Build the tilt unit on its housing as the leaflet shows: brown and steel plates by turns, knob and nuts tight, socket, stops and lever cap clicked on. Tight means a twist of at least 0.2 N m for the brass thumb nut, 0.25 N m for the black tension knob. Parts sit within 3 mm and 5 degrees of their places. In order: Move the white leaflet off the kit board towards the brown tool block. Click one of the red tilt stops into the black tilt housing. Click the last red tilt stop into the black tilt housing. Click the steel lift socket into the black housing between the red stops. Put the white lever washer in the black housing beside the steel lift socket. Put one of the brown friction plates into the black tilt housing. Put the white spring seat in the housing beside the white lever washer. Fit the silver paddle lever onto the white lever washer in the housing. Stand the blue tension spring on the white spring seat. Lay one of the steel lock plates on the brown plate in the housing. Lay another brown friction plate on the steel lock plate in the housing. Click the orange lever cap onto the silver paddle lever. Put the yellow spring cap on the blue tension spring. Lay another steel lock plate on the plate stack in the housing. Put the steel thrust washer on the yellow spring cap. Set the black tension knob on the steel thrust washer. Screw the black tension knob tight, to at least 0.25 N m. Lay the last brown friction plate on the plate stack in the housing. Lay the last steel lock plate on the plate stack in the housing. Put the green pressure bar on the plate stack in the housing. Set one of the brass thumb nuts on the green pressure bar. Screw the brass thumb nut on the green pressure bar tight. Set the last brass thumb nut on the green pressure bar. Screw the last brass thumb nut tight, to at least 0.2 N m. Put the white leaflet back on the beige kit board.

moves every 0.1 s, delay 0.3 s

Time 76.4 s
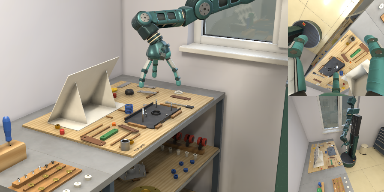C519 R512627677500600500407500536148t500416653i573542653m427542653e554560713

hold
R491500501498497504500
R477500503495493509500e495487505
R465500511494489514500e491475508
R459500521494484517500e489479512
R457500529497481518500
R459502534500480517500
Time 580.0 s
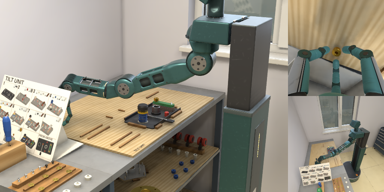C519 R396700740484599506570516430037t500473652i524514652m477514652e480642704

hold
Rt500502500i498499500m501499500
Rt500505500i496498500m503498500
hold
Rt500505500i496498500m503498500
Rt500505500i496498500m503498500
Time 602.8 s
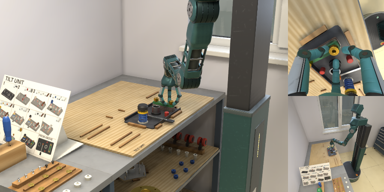C519 R533692795500600500497500400037t500470653i522513652m478513652e547635713

hold
Rt500501500
hold
hold
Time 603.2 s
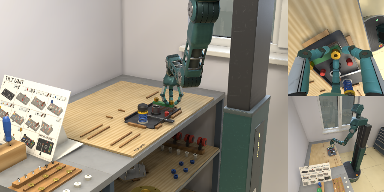C519 R534692797500600500504500400036t500473653i522513652m478513652e548635714

Rt500503500i498499500m502499500
Rt500505500i496498500m504498500
Rt500505500
Rt500505500i496498500m504498500
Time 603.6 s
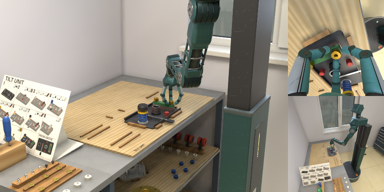C519 R534692797500600501504501400034t500474653i522513652m478513652e548635714

Rt500505500i496498500m504498500
Rt500505500i496498500m504498500
Rt500500499i496498500m501499500
Rt500511494i487493493m513493493
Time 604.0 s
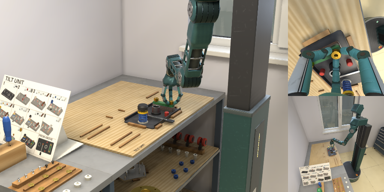C519 R534692797500600501504501400023t500481653i518510652m482510652e548635714

R500500500t500522488i475486483m525485483
Rt500524487i473485481m527484481
Rt500521489i476486484m524486484
hold
hold
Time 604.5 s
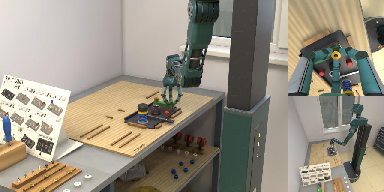C519 R534692797500600500504500400018t500483652i515509652m485509651e548635714

hold
Ri475486483
R500498500t500521488i475485482m525485483
Rt500522488m526485482
Ri474485482
Ri473484481
Rt500523487i473484480m527484481
R500498500500502500500t500524486i472484479m528484480
R500498500499517500500m528483479
R500498500499534500500t500525486i471483478m529483479
R500498500500543500500t500525485i470482477m529483478
R500498499500544499500t500528483i467481473m532481474
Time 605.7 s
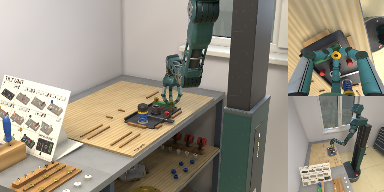C519 R534692797500600499488499401018t500483652i515509652m485509651e547635715

R500498499500544499500
R500498499500541500500m532481475
R500498499500526500500
R500498499500510500500
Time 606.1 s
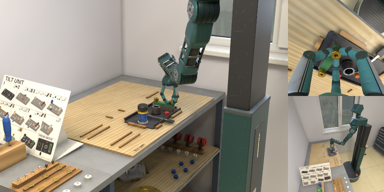C519 R534692797500600500437500423018t500483652i515509652m485509651e542631720

hold
R500498499500500500500
R500498499500503500500
R500498499500518500500
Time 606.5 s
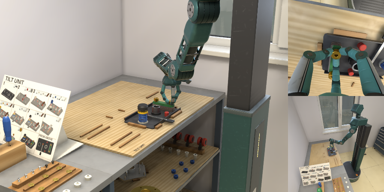C519 R534692797500600500421500439018t500483652i515509652m485509651e540629724

R500498499500534500500
R500498499500542500500
R500498499499544500500
R500498499499544500500
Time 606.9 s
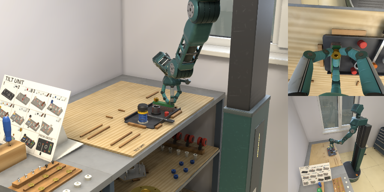C519 R534692797500600500408500461018t500483652i515509652m485509651e539626728

R500498499500541500500
R500498499500526500500
hold
R499498499
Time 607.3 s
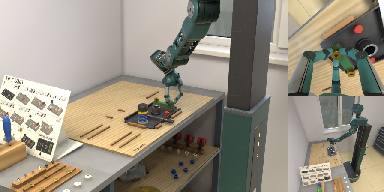C519 R534692797500600500402500522018t500483652i515509652m485509651e535613741

hold
Rt500521489i474484482m525485483
Rt500507497i490494495m509495495
Rt500499500i501500500m499500500
Rt500499500
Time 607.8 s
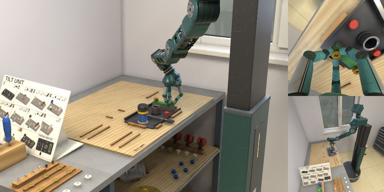C519 R534692797500600500405500530018t500483652i516509652m485509651e535610744

R499499499500497500500t500499500i501501500m499500500
R499500500500482500500t500499499i501501499m499500499
R499500500500466500500t500498499i502501499m499501499
R500500499500458500500i502501500
R501500499500457500500
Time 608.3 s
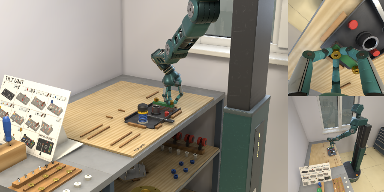C519 R534692797500600500403500526023t500480653i517510652m482510652e535613741

R501500500501456500500
R500500500501456500500
R500500500500456500500
R500500500500456500500t500499501m499501501
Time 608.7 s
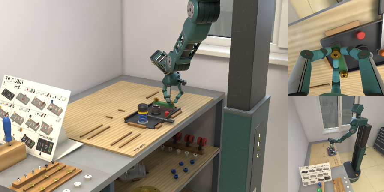C519 R534692797500600499406500467027t500478652i519511652m481511651e539625728

R501500499500457500500t500498501i501501501
R501501499500456500500
R501500500501456501500m499501500
R501500500501459501500
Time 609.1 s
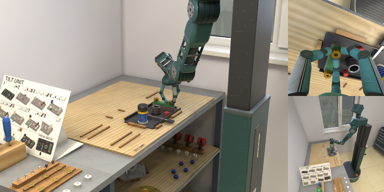C519 R533692797500600499451499413028t500477652i520511652m481511652e543632719

R501500500501474500500
hold
hold
hold
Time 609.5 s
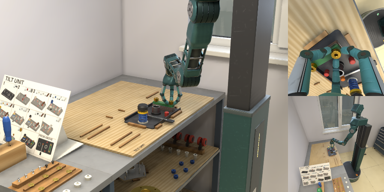C519 R534692797500600500501500400030t500477652i520512653m480512652e548635715

hold
hold
hold
hold
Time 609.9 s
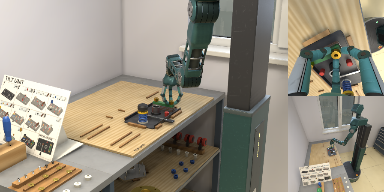C519 R534692797500600500504500400030t500477652i520512653m479512652e548635714

Rt500505500i495497500m503498501
hold
Rt500505500i495497500m504498500
Rt500501500i499499500m505497500
Ri499500499m505497500
R499501500t500506498i491495496m507496497
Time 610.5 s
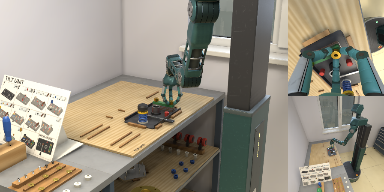C519 R534692797500600500504500400023t500481653i517510653m482510653e548635714

Rt500517492i478487487m519489488
Rt500523488i471483481m525485482
R500500500
Ri473484482
hold
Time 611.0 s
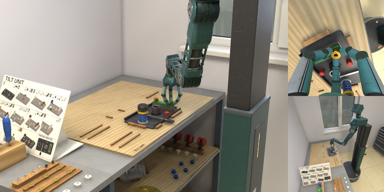C519 R534692797500600500504500400018t500482652i515509653m485509652e548635714

Ri474484482
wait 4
R499499501
hold
hold
R499500500500517500500t500525485i469481477m528483478
R499500500500535500500t500528483i467479474m531482475
R499500501500543500500t500529482i466479472m532481473
R500499501500545500500i466479472m532481474
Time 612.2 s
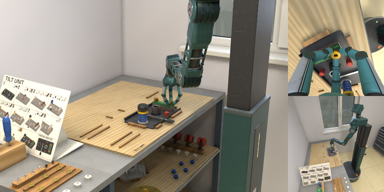C519 R534692797500600500502500400018t500482652i515509653m485509652e547635715

R500499501500545500500i466479472
R500499501500542500500i466479472
R500499501500528499500i467479473
Ri467479473
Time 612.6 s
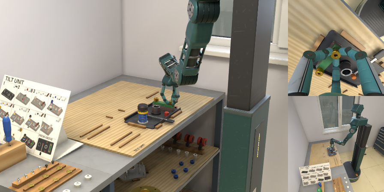C519 R534692797500600500444500417017t500482652i515509652m486508652e542631720

R501499500500503500500i467479473m531482475
Ri467479473
Ri467479473
R501499500500504500500i467478473m530481475
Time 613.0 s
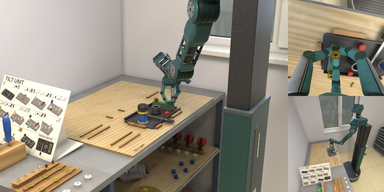C519 R533692797500600500421500438017t500482652i515508652m486508652e540629724

R501499500500515500500i467478473m530481475
R501499500500527500500i468478473m530481475
R501499501500533500500i468478473m531481474
R501499500500532500500i468478474m530481475
